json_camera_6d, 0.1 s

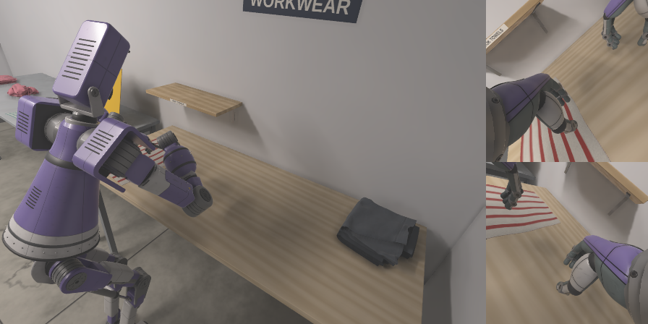R -317 21 1254, -7 84 53, 22 -51 83, 41, tips 15 19 124, 21 74 125, 4 75 125, -13 75 121. L -516 -46 1324, -7 85 53, -72 32 -62, 43, tips 15 -18 124, 21 -76 125, 4 -76 125, -12 -75 122. Base. Camera 1639, 7 -84 -53
{"right": {"position": [-0.317, 0.021, 1.254], "rotation": [-0.972, -0.181, 0.152, 0.224, -0.507, 0.832], "gripper": 0.041, "thumb": [0.015, 0.019, 0.124], "index": [0.021, 0.074, 0.125], "middle": [0.004, 0.075, 0.125], "ring": [-0.013, 0.075, 0.121]}, "left": {"position": [-0.516, -0.046, 1.324], "rotation": [0.693, 0.424, -0.583, -0.717, 0.324, -0.617], "gripper": 0.043, "thumb": [0.015, -0.018, 0.124], "index": [0.021, -0.076, 0.125], "middle": [0.004, -0.076, 0.125], "ring": [-0.012, -0.075, 0.122]}, "base": [0.000, 0.000, 0.000]}

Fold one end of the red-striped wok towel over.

{"right": {"position": [-0.317, 0.021, 1.255], "rotation": [-0.972, -0.181, 0.152, 0.224, -0.507, 0.832], "gripper": 0.041, "thumb": [0.016, 0.019, 0.124], "index": [0.021, 0.074, 0.125], "middle": [0.004, 0.075, 0.125], "ring": [-0.013, 0.075, 0.121]}, "left": {"position": [-0.515, -0.046, 1.324], "rotation": [0.693, 0.424, -0.583, -0.717, 0.324, -0.617], "gripper": 0.042, "thumb": [0.015, -0.018, 0.124], "index": [0.021, -0.076, 0.125], "middle": [0.004, -0.077, 0.125], "ring": [-0.013, -0.075, 0.122]}, "base": [-0.003, 0.032, -0.001]}
